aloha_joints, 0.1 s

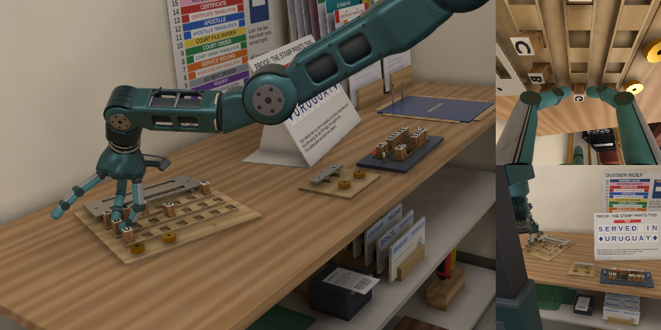R joints -28 54 40 -28 -75 -94, 646 274 40, 10 29 -95, -65 74 15, 91, tips 0 -24 152, 20 12 152, -99 57 134. Torso joints 604. Base. Camera -237 947 519, 59 -74 -34, -80 -60 -8
[-0.481, 0.941, 0.706, -0.493, -1.309, -1.649, 0.61, 0.000, -0.024, 0.152, 0.020, 0.012, 0.152, -0.099, 0.057, 0.134, 0.604, 0.000, 0.000, 0.000]

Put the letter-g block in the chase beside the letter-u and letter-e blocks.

[-0.481, 0.941, 0.706, -0.493, -1.309, -1.649, 0.55, 0.000, -0.016, 0.151, 0.013, 0.008, 0.149, -0.099, 0.057, 0.134, 0.604, 0.000, 0.000, 0.000]
